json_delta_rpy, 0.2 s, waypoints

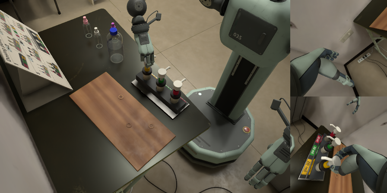R 401 -233 148, 2 2 -100, 45 89 3, 23, tips 12 21 104, 20 56 105, 5 56 105, -8 36 47. L 486 281 216, 0 0 -100, -100 0 0, 81, tips 13 10 103, 18 -89 104, 3 -89 105, -11 -90 102. Base. Camera 845 209 827, -39 -40 -83, -73 69 1

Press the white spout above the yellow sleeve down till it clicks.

{"right": {"position": {"x": 0.2, "y": 0.1, "z": -0.6}, "grip": 0.29, "thumb": {"thumb_x": 0.0, "thumb_y": -1.0, "thumb_z": 0.0}, "index": {"index_x": 0.0, "index_y": 1.0, "index_z": 0.0}, "middle": {"middle_x": 0.0, "middle_y": 1.0, "middle_z": 0.0}, "ring": {"ring_x": 0.0, "ring_y": 0.0, "ring_z": -0.1}}, "left": {"position": {"x": 0.1, "y": 0.0, "z": 0.0}}, "base": {"forward": -0.1, "left": 0.2, "turn_left": 0.0}}
